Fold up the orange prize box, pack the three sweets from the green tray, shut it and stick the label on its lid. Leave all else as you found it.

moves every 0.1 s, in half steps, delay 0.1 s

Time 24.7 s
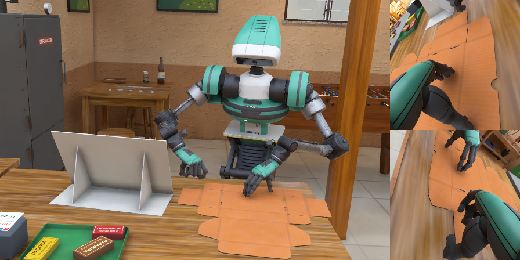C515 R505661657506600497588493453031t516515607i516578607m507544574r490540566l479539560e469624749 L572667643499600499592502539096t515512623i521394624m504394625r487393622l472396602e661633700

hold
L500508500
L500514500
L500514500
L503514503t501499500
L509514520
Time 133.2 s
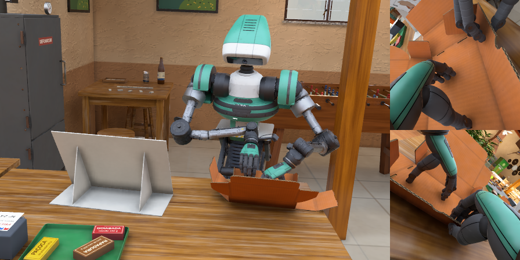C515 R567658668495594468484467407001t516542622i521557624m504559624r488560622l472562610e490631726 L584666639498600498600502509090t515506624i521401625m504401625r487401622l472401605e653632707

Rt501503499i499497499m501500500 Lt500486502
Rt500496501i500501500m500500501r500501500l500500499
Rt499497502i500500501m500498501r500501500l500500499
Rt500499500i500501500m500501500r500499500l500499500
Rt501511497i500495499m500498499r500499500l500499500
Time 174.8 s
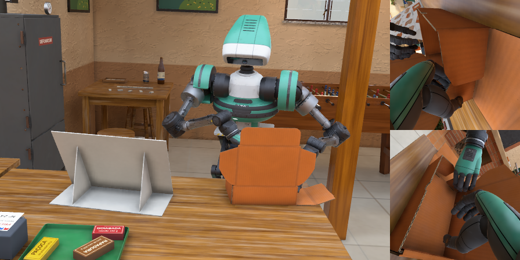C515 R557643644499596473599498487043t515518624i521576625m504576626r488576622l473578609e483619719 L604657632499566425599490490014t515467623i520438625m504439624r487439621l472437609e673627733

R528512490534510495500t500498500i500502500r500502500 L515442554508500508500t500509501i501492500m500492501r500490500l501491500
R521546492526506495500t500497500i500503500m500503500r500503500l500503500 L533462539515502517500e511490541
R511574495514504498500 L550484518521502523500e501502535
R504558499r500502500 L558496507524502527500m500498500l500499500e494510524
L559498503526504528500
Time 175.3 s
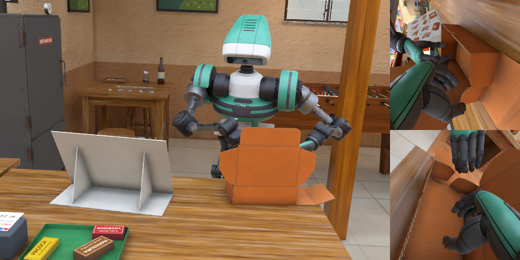C515 R563652642501600499598498480050t515514624i521579625m504580626r488580622l473582609e495618714 L610645643490572432599503488036t514479625i521427625m504428625r487427622l473425609e677623743

R500500500500500500500 L559498503526504528500
R500498500 L559498503524502529500t501498500i500502500m500502500r500501500l500501500
L557500503524502527500t501495499i500501500m500501500
L557500503524504527500t501490499i500503500m500502500
L557500503524504529500t500499500i500499500m501500500r500501500l500501500
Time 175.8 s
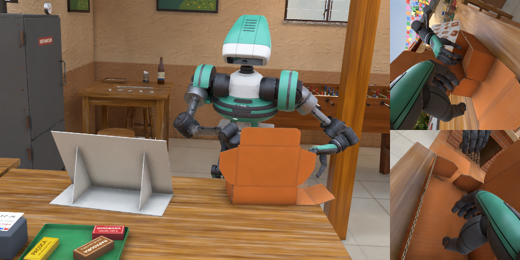C515 R564654642501600500598499479051t515514624i521580625m504580626r488580621l473583609e495619714 L625644645467580449594532489034t515478624i521428625m504428625r487428622l473426609e676626745

L557500503524502529500t500503500i500501500m500501500
L557502503526502526500
L557502503526504526500t500501500i500502500m500502500r500502500l500502500
L555506504524504527500t500497500i499500500m500501500
L552516502523504525500t501490498i500503499m500501499r500501500
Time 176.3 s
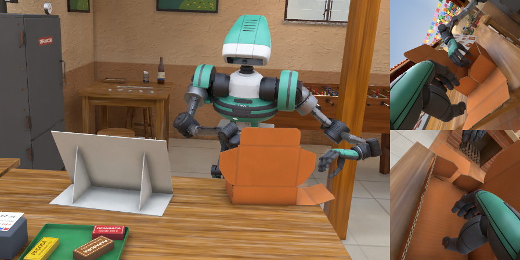C515 R564654642501600500598499479051t515514624i521580625m504580626r488580621l473583609e495619714 L640644647444577469581558497033t515477624i521430625m504430625r487429621l473427609e675626739

L536550503517502518500t500499500i500500501m500501500
L519576501509500510500t500495499i500504500m500502500e487510476
L506558500t499505502i500500501m500500501
Lt499504501
Li500498500
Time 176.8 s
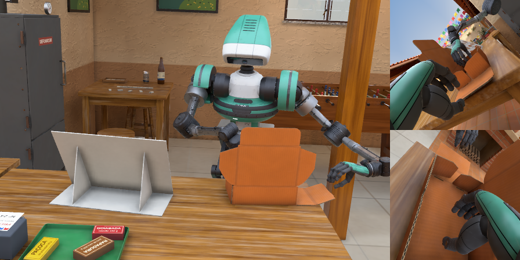C515 R564654642501600500598499479051t515514624i521580625m504580626r488580621l473583609e495618714 L648656648432570478571570504025t515471624i521432625m504432625r487430621l473428609e673627733

hold
hold
hold
hold
R499496502
hold
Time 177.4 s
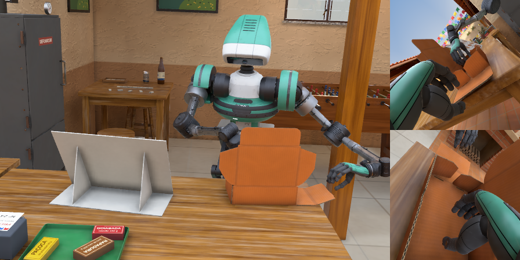C515 R564654642501600500598499479051t515514624i521580625m504580626r488580621l473583609e495618714 L648656648433571478572569504031t515476624i521430625m504431625r487430621l473428609e673627733

hold
hold
R498542501500498500500 L484510502t500497500i500501500m500501500r500502500l500502500
R494582502500496500500 L468518504500498500500t501492498i500503499m500502499r500504500l500504500
R496578501 L462520504t500496500i500504500m500503500
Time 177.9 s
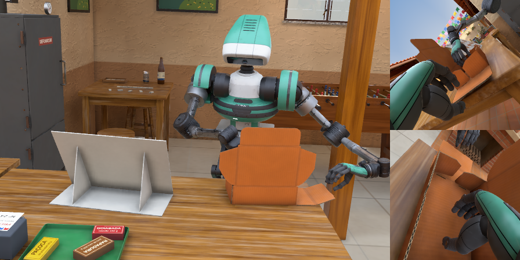C515 R563660643501600500598499480051t515514624i521580625m504580626r488581621l473583609e495619715 L646657648433571478572569504029t515475624i521431625m504431625r487431621l472429609e672628733

R498550501 L461518502t500495499i500502500m500502500r500504500l500504500
R499532502 L461518500t500502501i500500501r500502500l500502500
L464518497t500497500i500504500m500505500r500505500l500505500
L478510494
Rt500503500m501501500 Lt500496500i500506500m500505500r500505500l500505500
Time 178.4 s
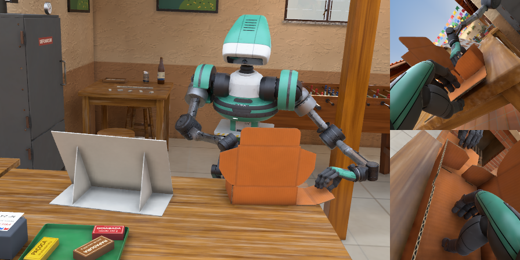C515 R563665642501600499598499481053t515511624i521580625m503580625r488581621l473583609e497622716 L636662649433571478572569505020t515470624i521435625m504436625r487437622l472435609e669632736

Ri500501500 L499498496t500497500i500505500m500505500r500504500l500504500
Rt500504501 L499498496t500497500i500505500m500505500r500505500l500505500
L499498496t500497500i500505500m500505500r500505500l500505500
Rt500505501 Lt500496500i500505500m500505500r500505500l500505500
L499500496t500496500i500505500m500505500r500505500l500505500
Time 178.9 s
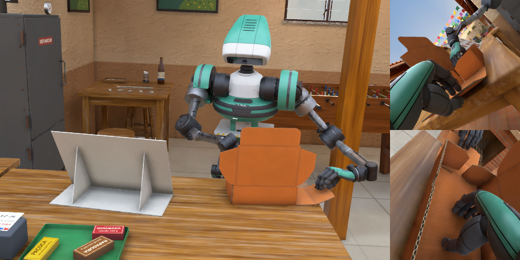C515 R563665642500600499598499481054t515512624i521580625m504580625r488581621l473583609e497622716 L635662649433571478572569504008t515466624i521443626m504443625r487444622l472442609e669632736

L497498497501498498500t500496500i500506500m500505500r500504500
Rt499505500 L491490496502498485500t500499499i500502499m500501499r500504500l501504500e518484512
Rt499506500 L482482494502500470500t501491497i500504498m500501499r500503500e530470513
Ri500501501 L478476496503500464500t502483494i499507496m500503498
L476476496503500464500t502480492i499508496m500504498l500501500
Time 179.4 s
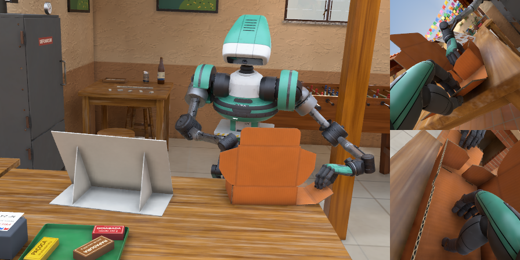C515 R563665642500600499598500481054t515512624i521580625m504580625r488581621l473583609e497622716 L633659648445580479581558506001t515463624i521448625m504447625r487450622l473448609e672629738

L476480494501500465500t502482493r501504498
Rt499507500 L476482494501500465500t502482493i500508497m500504498l500501500
R496532501 L476484496503498464500
L474488495503498464500e528450480
L474490495503500466500e526444472
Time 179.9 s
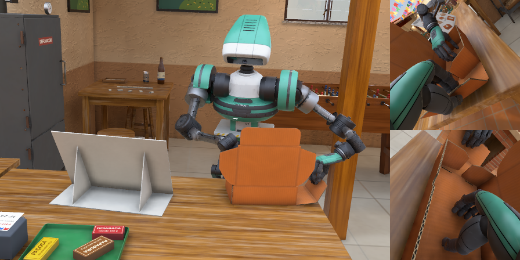C515 R563665643501600499598499481053t515512624i521580626m504581625r488581621l473583609e497622716 L628654648476595480596526507000t515462624i521448625m504448624r487450622l473449609e680619737

Rt500508500 L472490495503500466500
Ri500502500 L469488494503500464500
L465488495503500464500
L461486494504500468500l500501499e503440443
Rt499508500 L463484493502498470500e488484449
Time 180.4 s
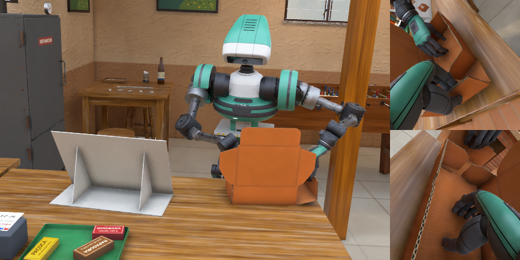C515 R563665642501600499598499481053t515512624i521581625m504581625r488581621l473583609e497621716 L621651648509598483599492506000t515462624i521449624m504448624r487449622l472449610e685602726

L471486493501498479500i499506498e482512463
L484492494
Rt499508500 Lt503481493i499505498l501502499
Ri501501500 L497502495r501505497
Rt499509500m500499500
Li500505498
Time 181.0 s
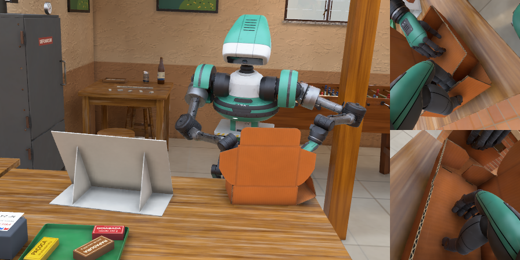C515 R563665643501600499598499481053t515513624i521581625m504581625r488581621l473583609e497621716 L618648648521596484598479507000t515463624i520450625m504449624r487449622l472448609e683600718

Rt499509500m499499500 L483488492500500500500
Ri500500501 L462466491
Ri500500501 L444456490
Ri500500501 L435460489
Ri500500499 L430472488499498498500i500504498m501502499
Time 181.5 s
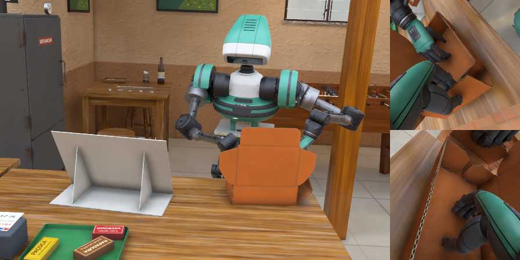C515 R563665642501600499598499481053t515513625i521581626m503580625r488581621l473583609e497621716 L611642647522596484598479507000t515463624i521450624m504449624r487449622l472447610e679605713

Ri500500499 L426486487499498496500t503482493
Rm501501500 L466494490499498502500t501491497i500502499m500501499r500502499l500502500
Ri500499500 L534500495500500516500t500501500i499500500m499500500r500499500l500499500
L570506500500500525500t500502500i500499500m499499500r500499500l500498500
L570512500500500523500t500501500i499500500m500500499l500499500
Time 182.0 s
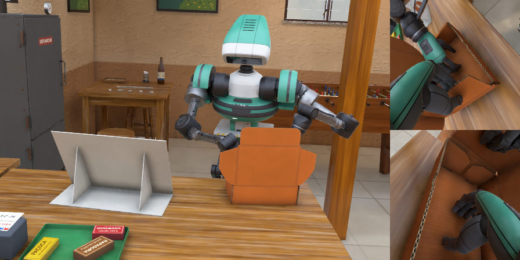C515 R563665642500600499598500481052t515514625i521581625m504580625r488580621l473583609e497621716 L602637647520597484598481507000t515463624i521449625m504448624r487448622l473447610e674609708

L553514498501500518500i500499500m500499500l500499500
Rt499509499 L541510497500498516500t500500499r500499500
Ri500499501 L532502497500498515500t500506500i500491500m500491501r500492500l501495499
L529496499499500513500t500508501i501490501m500490501r500489500l499489500
L526474497501500512500t500506501r500492500l499491500
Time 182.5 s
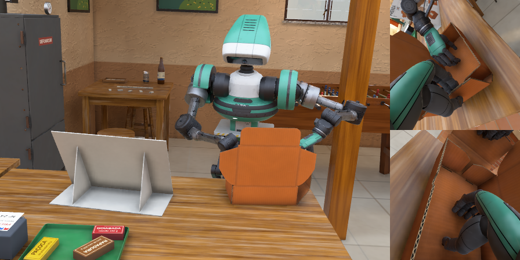C515 R563665642500600499598500481052t515513624i521581625m504581625r488581621l473583609e497621716 L615638647502598482600499508005t515466624i520446625m503446625r487446622l473444609e685599722

L526444495501500512500t500504500i501494500m500494500r500494500l500493500
L532446496502500516500t500504500i500494500m500495500r500494500l500494500
L545476496505500519500t500505500i500493500m500494500r500493500l500494500
L554500494507502525500i500495500l500495500
L558510493508502529500t500508500i500492500m501492500r500492500l500492500
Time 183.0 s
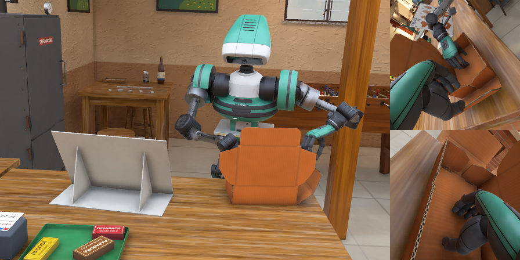C515 R563665643501600499598499481052t515513624i521581626m504581625r488581621l473583609e497621716 L623628648487598482599514507026t515475624i521433625m503434625r487433622l473431609e684607728

L555520489508502531500t500506500l500493500
L550530487506504531500t501500500i500498500m500498500r500498500l500499500
L543536484506504531500t500502500i500497500m500497500r500497500l500497500
Rt498509500i500499500 L538542486506504531500t500503500i500497500m500497500r500497500l500496500
L529548486504504532500m500496500
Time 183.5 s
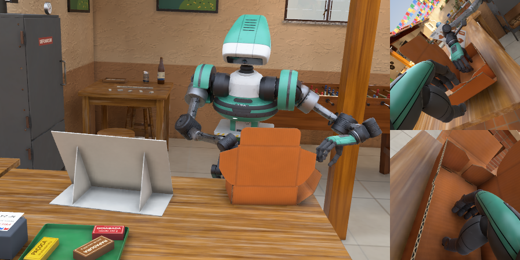C515 R563665642501600499598499481053t515513624i521580626m504581625r488581621l473583609e497622716 L636632646458590488590543506038t515480624i521427625m504427625r487426622l473425610e679617730

L522554488503502534500t500501500i499500500m500499500r500500499l500500499
L511562489503502534500t500502500i500498500m500497500r500498500l500498500e473530483
Ri501499500 L500570492502504532500m500498500
L497556495502502522500
L497526495501500510500
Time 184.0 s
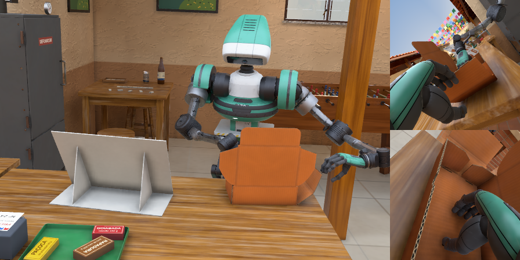C515 R563665643501600499598499481053t515513624i521580625m504581625r488581621l473583609e497621716 L641647645431572491572569505047t515484624i521423625m504422625r487422622l473419609e672626726

L499506496
hold
Rt498510499
hold
hold
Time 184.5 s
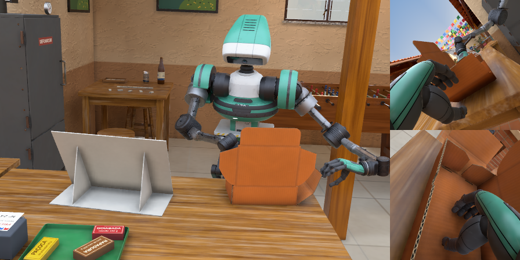C515 R563665642501600499598499480053t515513624i521580625m504581625r488581621l473583609e497621716 L640650645428569491569573505048t514484624i521422625m504422625r487421622l473419610e670627725

L500504492
Rt498510500
Ri500498500 L500504494
hold
hold
L472506495
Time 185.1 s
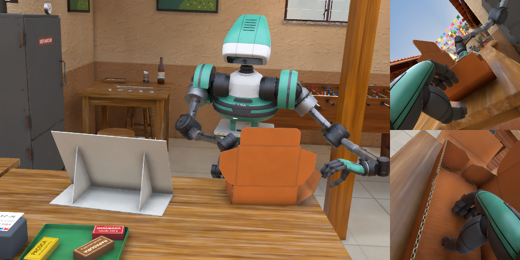C515 R563665642500600499598500480053t515513624i521580625m504581625r488581621l473583609e497621716 L640650644428569491569573505048t514484624i521422625m504422625r487421622l473419610e670627724

L443504495
L434492495498498499500
L438478494496496499500
Rt498510499 L438474494496494499500e499510521
L436478492494492502500e497512521
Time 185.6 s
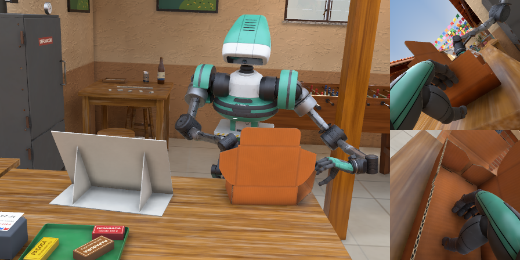C515 R563665642500600499598500481053t515513625i521580625m504581625r488581621l473583609e497621716 L627648643429569489569572504048t514485624i521422625m504422625r487421622l473419610e668631727

L436488492490488509500
Rm499499500 L435500490489488511500i500499500
L441510487487486506500
Ri500498500 L446512485487486497500t501498500i500502500m500503500r500502500l500501500
L460510488488488485500t501494500m500501500l500503500
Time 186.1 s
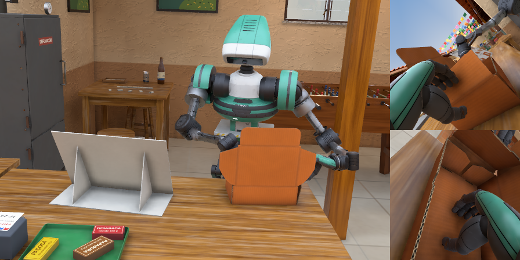C515 R563665642500600499598499481052t515513624i521580625m504580625r488581621l473583609e497622716 L610645641428565476566575505048t514485624i521422625m504422625r487421622l473419610e663637733

L472508489491488473500t501486498i500507499m500503499r500504500l500505500
Rt498511499 L479508491491488467500t502476495i499512498m500506499e529478507
L483510490491490467500t502476494i499513498m500507499r500504500l500504500e530474504
L487512489487490468500t501486496r500506500l500506500e526476503
Rm501500501 L487514489485490469500t500495499i500504500m500502500r500506500l500506500
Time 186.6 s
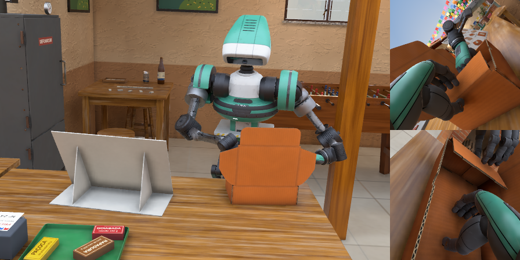C515 R563665643500600499598499481052t515513624i521580625m503580625r488581621l473583609e497622716 L603648639448577462581558506026t516470622i520430624m504428624r487426622l473424610e667634735

L487518489485490469500t499503501i501499501m500498501
Rm501501501 L488520487483490469500m500498501
R498532501501498498500i501499501 L491524484482492472500t500501501
L494524487482492472500t501495500i500502500m500502500r500503500l499503500
L499522488480492470500t501494499
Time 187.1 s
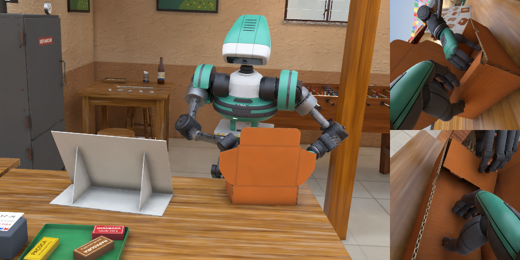C515 R563665642501600499598499481052t515513624i521580625m504580625r488581621l473583609e497622716 L602651637475581446594533506030t515474624i521430625m504428625r487432622l473430610e672629736

Rt498511500 L501520487478494471500
Ri501498500 L502520485478496473500t501493499i500504499m500502500r500502500l500502500
L504520484480496472500t501493499i500505499m500502500
L507520486480496470500t501493499i500506499
L507518488480498472500t501493498i500506499m500502499r500501500l500501500
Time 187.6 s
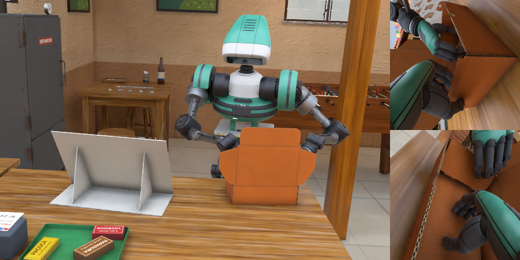C515 R563665642501600499598499481052t515514625i521580626m504581626r488581621l473583609e497622716 L603655634499571430599508507023t516469623i521431625m504432625r487435622l472433610e673627736

Rm500500499 L506514490489500482500t501493498i500507499m500503499r500502500l500502500
Ri500498499 L504512491497500490500t500493498i500508498
Rt498510499 L504512491m500502500
L504514491501498498500t501492498i499509498m500502500
R500532500 L506514490501498496500t501490497
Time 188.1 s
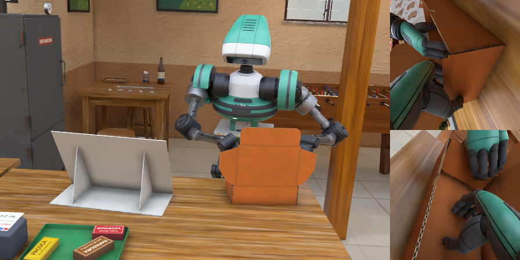C515 R563665643500600499598500481051t514514624i521579625m504580625r488581621l473583609e497622716 L603656633509563423600494507017t517466622i521433625m504435624r487437622l472435610e672629736

L506514490t502489497i500510498m500502500r500501500l500501500
Rt499509499 L504514491503500497500t502488496i500511498m500502500
Rt500509500i500500501 Lt502487496i500512498
Rt500508500 Lt502485495i500513497m500502499r500501500l500501500
Lt503484494m500503499r500502500
